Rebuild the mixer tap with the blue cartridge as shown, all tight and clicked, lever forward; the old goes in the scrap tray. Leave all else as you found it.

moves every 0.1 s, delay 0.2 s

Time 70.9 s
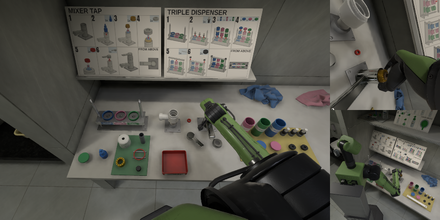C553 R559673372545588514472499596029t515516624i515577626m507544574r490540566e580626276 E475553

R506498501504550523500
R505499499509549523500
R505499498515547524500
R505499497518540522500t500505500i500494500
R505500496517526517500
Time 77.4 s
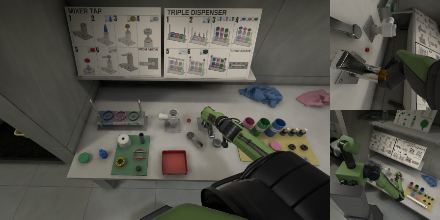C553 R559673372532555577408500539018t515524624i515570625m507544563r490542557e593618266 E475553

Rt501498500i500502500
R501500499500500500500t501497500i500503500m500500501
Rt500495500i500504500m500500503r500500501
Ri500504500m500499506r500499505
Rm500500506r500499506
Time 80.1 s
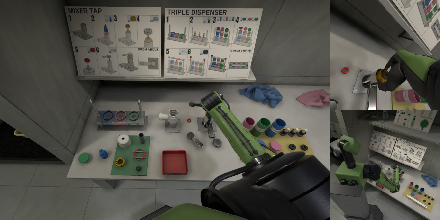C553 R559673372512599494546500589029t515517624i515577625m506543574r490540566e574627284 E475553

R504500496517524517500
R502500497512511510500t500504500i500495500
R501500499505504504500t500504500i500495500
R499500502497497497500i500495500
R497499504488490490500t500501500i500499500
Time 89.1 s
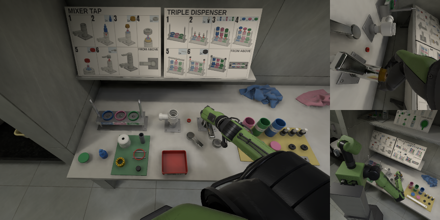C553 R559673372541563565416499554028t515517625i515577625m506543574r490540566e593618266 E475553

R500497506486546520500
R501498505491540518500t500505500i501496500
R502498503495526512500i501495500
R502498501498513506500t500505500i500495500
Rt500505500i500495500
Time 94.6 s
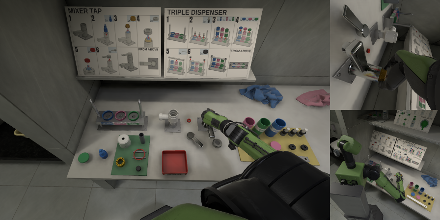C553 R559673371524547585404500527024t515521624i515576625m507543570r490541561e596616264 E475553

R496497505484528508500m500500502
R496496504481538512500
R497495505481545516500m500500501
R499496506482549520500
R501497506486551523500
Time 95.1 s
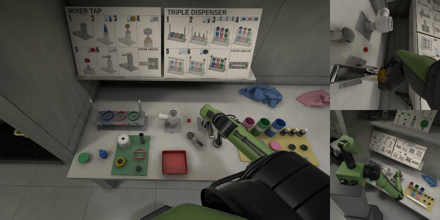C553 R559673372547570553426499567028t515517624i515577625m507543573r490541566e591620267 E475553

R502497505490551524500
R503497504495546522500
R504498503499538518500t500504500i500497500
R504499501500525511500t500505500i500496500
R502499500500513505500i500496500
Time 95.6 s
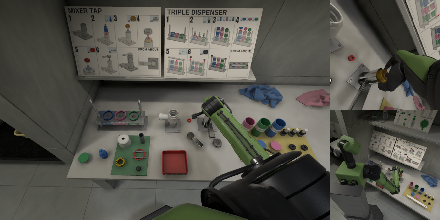C553 R559673372531595498509499600027t515518624i515576625m507543574r490541566e575627282 E475553

R501499500500505502500t500504500i500496500
R501499500500501500500i500501500
R500499500500497499500t500503500
R499500499500493497500t500506499i500493499m500500499
R499500498499482492500t501514497i502483497m500500497r500500497
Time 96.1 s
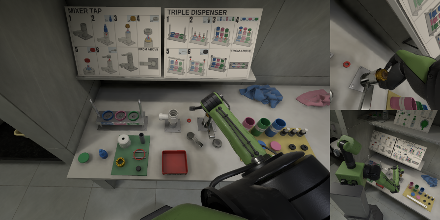C553 R560672372526596494521500598021t515523624i515574625m507543574r490541566e574627284 E475553

R498501498500470486500t502520494i503477494
R498501497502461481500t501520494m500500497r500500497
R497502495505457479500t501522494i502478494m500500497r500500497
R498502494507460481500t501521494m500500497
R499502495508467485500m500500497r500500497
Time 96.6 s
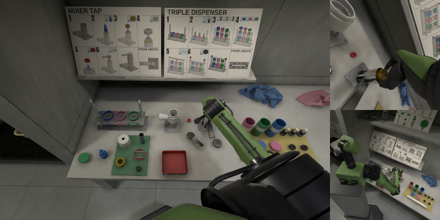C553 R560672372546588513474499597017t516525624i516571625m507543570r490541562e578627279 E475553

R500502497506479491500m500500497r500500497
R500501498503490496500
R500498500500501500500m500500497r500501498
R500495501498508503500
R500494501497512504500
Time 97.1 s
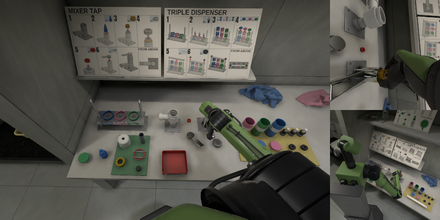C553 R559672372550576541437500578017t516526624i514571625m507544566r490541558e586623271 E475553

R499494501497512504500m500501498r500501499
R499495501498510504500
R499496501499507503500
hold
Rt500520494r500501499
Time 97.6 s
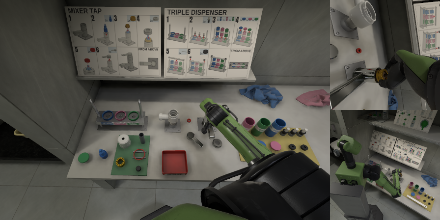C553 R559670371551581528453500588018t516525624i515571625m507544563r490542557e583625274 E475553

hold
hold
hold
hold
R500500501
hold
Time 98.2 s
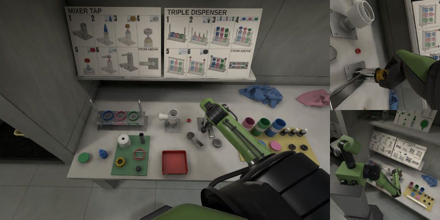C553 R559670372551582527454500589018t515525624i515571625m507545563r490543556e583625274 E475553

R500500500500501500500
hold
hold
R500491500500502500500
R500482500500504500500
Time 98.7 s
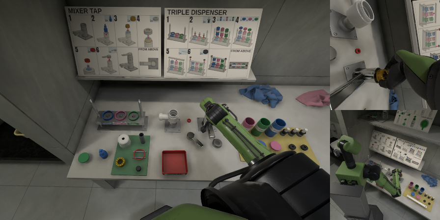C553 R559670372551582526455500589018t515525624i515571625m507545563r490543556e583625274 E475553

R499476501500505499500
R496479504500504499500
R487487517501499499500
R477499530502494500500
R470512539502491501500
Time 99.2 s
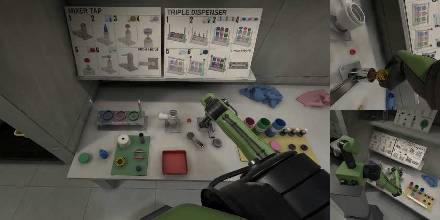C553 R559662372553582523460500592018t515525624i515571625m507545563r490543556e583624277 E475553

R468522541502491502500
R471534535501492502500
R476544526499493502500
R484551517498493500500
R490551510498493499500
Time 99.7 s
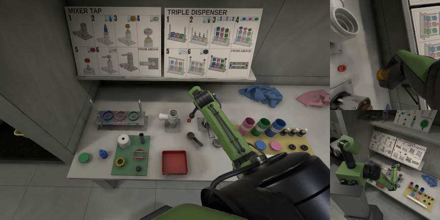C553 R545670391548582531448497586018t515525624i515571625m507545563r490543556e563630288 E475553

R495543504500494498500
R498532501501496499500
R500522500501497499500
R500515499t500515496i502484496
R499508499t500505499i501494499
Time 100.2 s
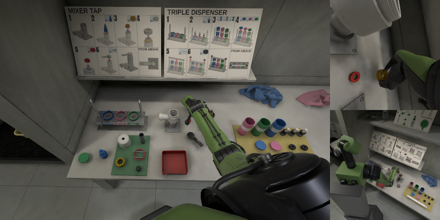C553 R540693397546582534440500580018t515525624i515571625m507545563r490543556e551631294 E475553

Rt500499500i500501500
R500500499500500500500t500498500i500502500
R500500499t500497500i500503500
Rt500496500i500504500
Rt500490500i500509500m500499505r500498504
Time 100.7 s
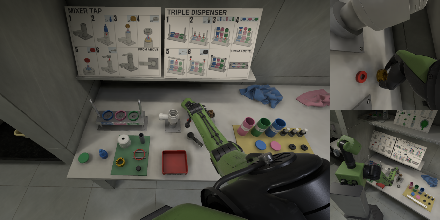C553 R540697397545582535438500579021t515523624i514573625m507545563r490543556e549631295 E475553

Ri500506500m500498507r500497506
Rm500499509r500498507
Rm500500506r500499506
Rm500501504r500500504
Rr500500503
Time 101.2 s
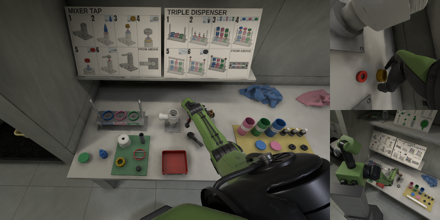C553 R540697397545582535438500579034t514513624i514581625m507543570r490541561e549631295 E475553

hold
Rm499500501
Ri501500500
R500498500m500500501
R501490501500501500500
R501480501500503501500
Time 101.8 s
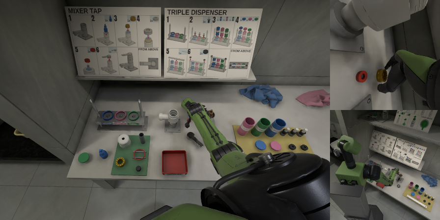C553 R540697397545582535439500579035t514512624i515581625m506543574r490540566e549631295 E475553

R502472500498509506500
R503469498497516511500
R504468495497521515500
R505467492498525518500
R507467490499527519500
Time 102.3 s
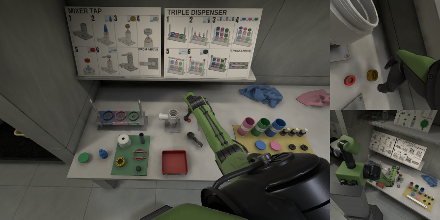C553 R541685396541587526453496588035t514512624i515581625m506544574r490541566e553631294 E475553

R509468489500527518500t501504500i500496500
R512469490501527517500t501505500i500495500
R514471491502528517500i500495500
R516475489502529516500t500505500i500495500m500500499
R518481486502529515500t500502500i500499500m499500500
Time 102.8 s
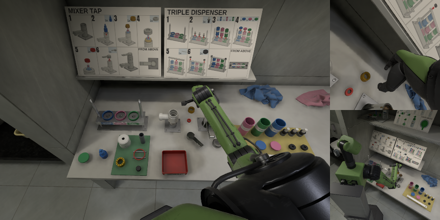C553 R544669390519597512502488599029t515516624i515577625m506544574r490541566e562629292 E475553

R519487482502529514500t500506499i500493499m500500499r500500499
R520491480502530514500t500499500i500501500m500500501r500499500
R519495479503530513500
R518498479503530512500m500500501r500500501
R516500480504530511500
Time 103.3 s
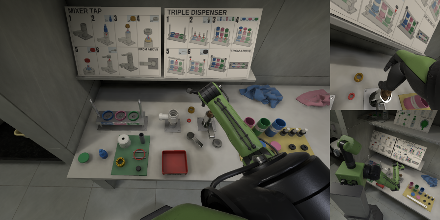C553 R553661381499599512555491583023t515520624i515573625m506543574r490540566e572626289 E475553

R514500482504528511500
R510500487504522508500
R507500492502515505500
R503501496501508502500
hold
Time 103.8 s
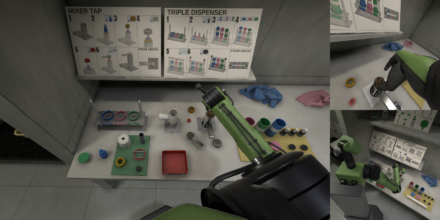C553 R560661373489597523587499549026t515518624i515575625m506543575r490540567e578624284 E475553

hold
hold
hold
R499500500500500500500
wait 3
R500507500500497500500
R500516500500494500500
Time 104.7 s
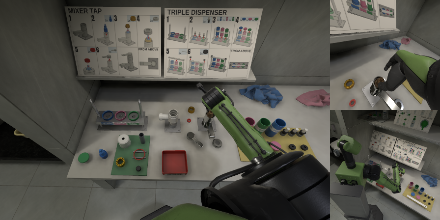C553 R560661372488597523589500545026t515518624i515575625m506543575r490540567e578624284 E475553

R500522500500492500500
R500522500500492500500
R500518500500493500500
R500513500500495500500
R499507500
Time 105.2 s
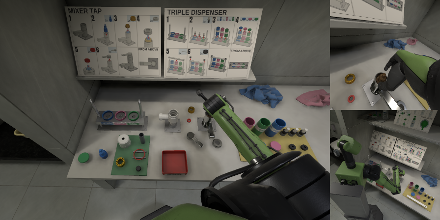C553 R560670372486597522584500554026t515518624i515575625m506543575r490540567e579625281 E475553

R499503500500499500500
R500500500
Rt500504500i500496500
Rt500512500i500489500
Rt500512500i500488500
Rt500511500i500489500
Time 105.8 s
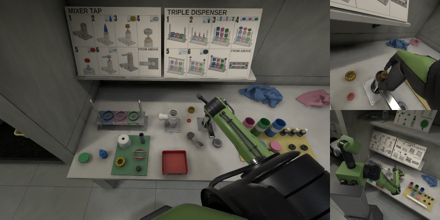C553 R560673372485597521582500557025t515519624i515574625m506543575r490540567e579626280 E475553

Rt500503500i500495500
Rt500502499i500496499m500500499r500500499
Rt501510497i502488496m500500497r500500497
Rt502518494i503481493
R499499500t502520493i503481492m500500497r500500497
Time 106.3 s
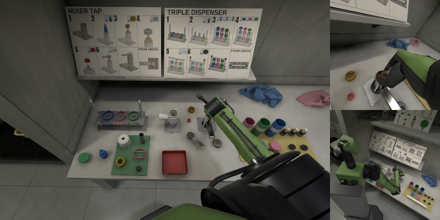C553 R560673372485597521582500557010t515528625i515563626m506543575r490540566e579626280 E475553

R499495500500502500500t502522493i503480493m500500497r500500497
R499490500500504500500t502521493m500500497r500500497
R500483499500506500500m500500497r500500497
R499478499500507500500i504480492m500500497r500500497
R499476500500508500500
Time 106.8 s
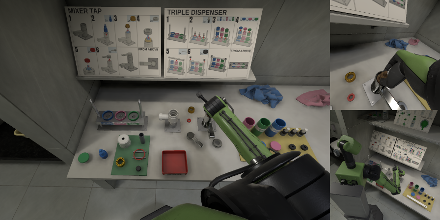C553 R560670372486597522584500554008t515530624i515562625m506544569r490540561e579625281 E475553

R499479500500508500500m500500497r500501497
R500487500
Rm500500497
Rt504521493r500501499
hold
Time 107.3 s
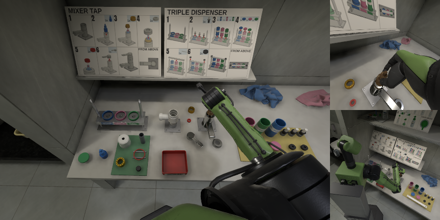C553 R560661372488597523590500545008t514530624i517561625m507544566r490541557e578624284 E475553

R499500499500499500500m500501499r500502499
R494499494500493499500
R488497487501486497500
R478497477500479496500
R469499468500473497500
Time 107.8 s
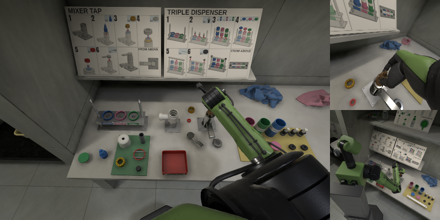C553 R559661371488597523588499548008t514530624i517561625m507545563r490543556e579624283 E475553

R462507461498473498500
R459514456496474500500t505521493
R456515454496476502500
R454512452497477504500
R454510451498477505500
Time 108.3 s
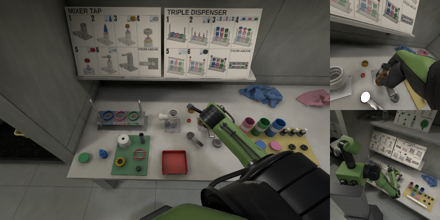C553 R543662355484598515559498581008t515530624i517561625m507545563r490543556e582627269 E475553

R455509451499478505500
R456508452500478504500
R459507455501479503500
R467505465501482501500
R478503477502487499500
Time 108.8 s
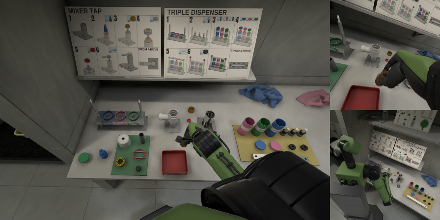C553 R520667330474597503522502598009t516530624i517561625m507545563r490543556e572633245 E475553

R488502489501493499500
R495502496
hold
hold
hold
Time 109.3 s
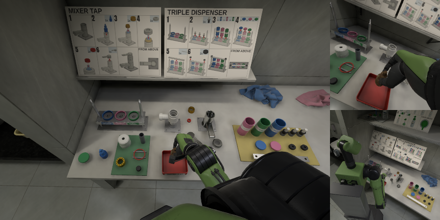C553 R511669320474597501502500600009t516530624i517561625m507545563r490543556e563635233 E475553

Rt505521493
hold
R499500499
hold
R500500499500500500500
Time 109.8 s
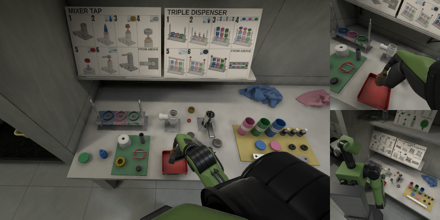C553 R511669319474597500502500600009t518530624i517561625m507545563r490543556e562635233 E475553

R500500500
hold
R500504502
R502513504501500500500
R502523504
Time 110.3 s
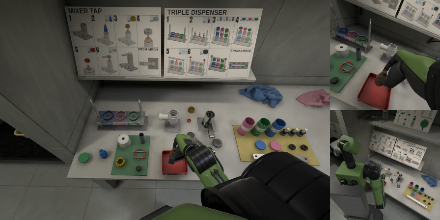C553 R510669319474597500502500600009t518529624i517561625m507545563r490543556e562635233 E475553

R502532502499500500500
R501533500
R500526501500499500500t501522493i501481493
R500519501
R500514501
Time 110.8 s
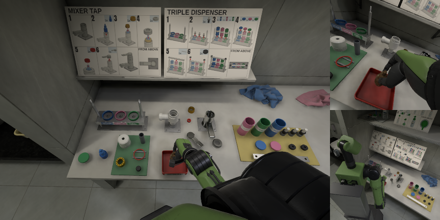C553 R511684320474597500502501600009t518529624i517561625m507545563r490543556e561635232 E475553

R500510500t501511497i502490497
Rt500499500i501499500
Rt500498500i501501500
Rt500497500i501502500
Rt500497500i500503500
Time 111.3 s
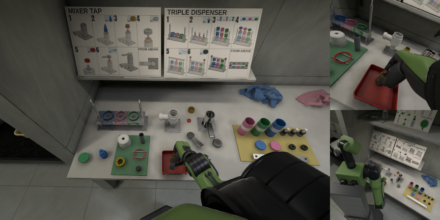C553 R511688321474596500501501600011t518528624i516563626m507545563r490543556e560635232 E475553

Rt500493500i500508500m500499503r500499502
Rt498492500i499510500m500500506r500499505
Ri499508500m500500506r500499505
Rt498497500m500500506r500499505
Rm500499505r500499505
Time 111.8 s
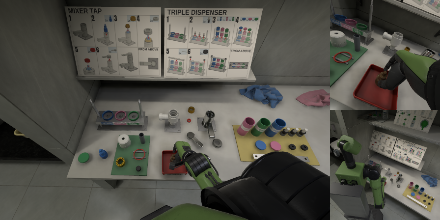C553 R511688321474596500501501600023t517520624i516572626m507544567r490542559e560635232 E475553

Ri500501500m500499504r500499504
Rr500499503
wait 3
R500500500
R500500501
hold
hold
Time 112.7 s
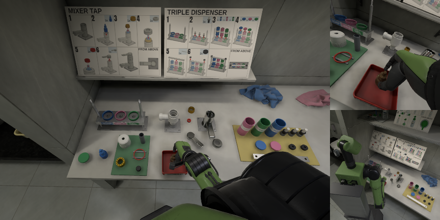C553 R511688321474596500501501600026t516518624i515575626m507543574r490540566e560635232 E475553

hold
R501489500
R500478500
R498471501501500500500
R494469504501499499500
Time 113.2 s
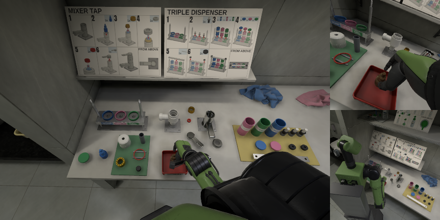C553 R511685321474597500502500600026t516518624i515575626m507543574r490540566e561635232 E475553

R481473517501498500500
R467480529501498501500
R465490530500497501500
R472496523499496499500
R485499512499497499500
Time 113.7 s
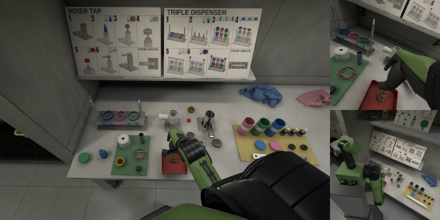C553 R502672329473596501499499600026t516518624i515575626m507543574r490540566e553639239 E475553

hold
hold
hold
hold
B500500503
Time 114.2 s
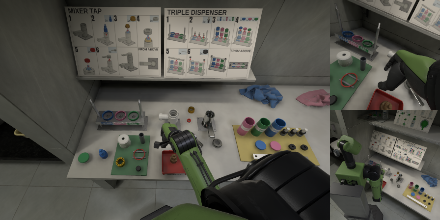C553 R497672334474597499496500600026t516518624i515575626m507543574r490540566e544641246 E475553

R499500500 B500500513
B500500529
B500500545
B500500558
R498500501 B500500567
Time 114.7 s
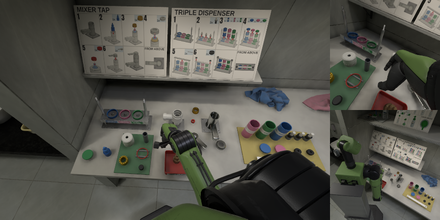C553 R496672334474597499496500600026t516518624i515575626m507543574r490540566e544641245 E475553

B500500573
B500500574
R500500499 B500500573
B500500568
B500500559
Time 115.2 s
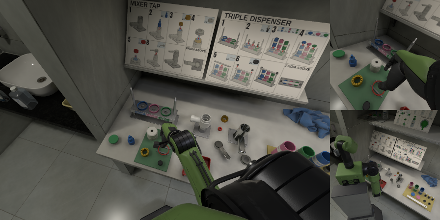C553 R496672334474597499496500600026t516518624i515575626m507543574r490540566e545641245 E475553

B500500547
B500500533
B500500518
R501500500
hold
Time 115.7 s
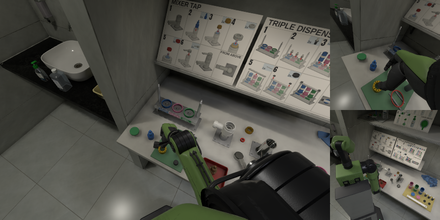C553 R497672334474597499496500600026t516518624i515575626m507543574r490540566e545641245 E475553

hold
hold
hold
R493502509500499500500
R485504520500498500500
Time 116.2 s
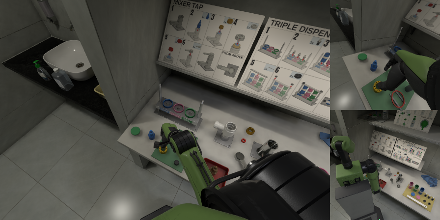C553 R497672334474597499496500600026t516518624i515575626m507543574r490540566e544641246 E475553

R476505532500497500500
R471507538500497500500
R474506534500497500500
R481504525
R491501513500499500500
